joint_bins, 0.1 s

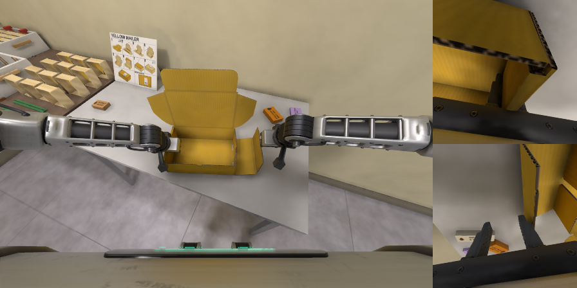R joints 72 53 -102 117 -138 66 -99, 437 -204 83, 42 -2 -91, 5 100 0, 47. L joints 75 43 -114 104 -139 54 -98, 457 185 22, 41 -2 -91, 5 100 0, 9. Torso joints 457. Base. Head 0 54. Camera 111 -1 540, 58 0 -81, 0 -100 0

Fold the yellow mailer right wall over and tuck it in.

131 121 131 129 132 136 132 110 128 128 128 128 128 128 128 19 128 128 128 128 128 128
